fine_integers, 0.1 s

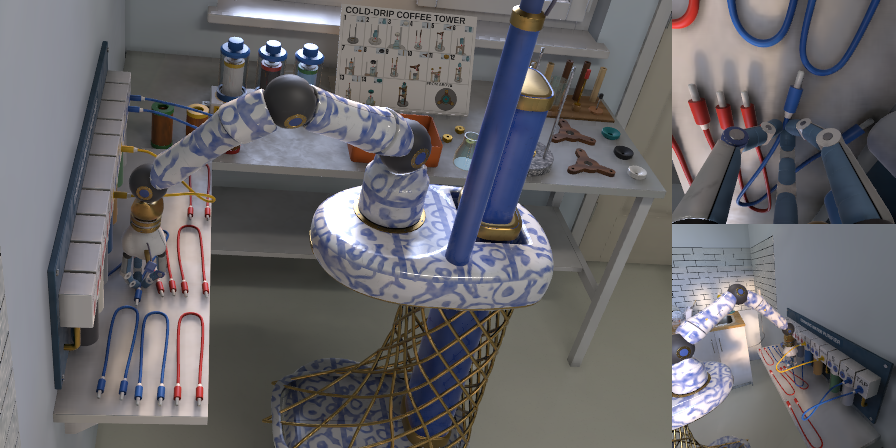R 583 102 16, 5 -2 -100, 94 -32 5, 1, tips 0 -10 147, 8 5 147, -1 6 145. Base. Camera 508 1518 1253, -17 -79 -59, -98 11 14
58286,10218,1566,25174,17998,451,127,0,-1027,14694,813,545,14748,-92,577,14453,0,0,0

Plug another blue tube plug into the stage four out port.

58109,10292,2537,25172,17981,452,1790,0,1072,13444,-1731,-1025,12787,1708,-921,12868,-7,1,0
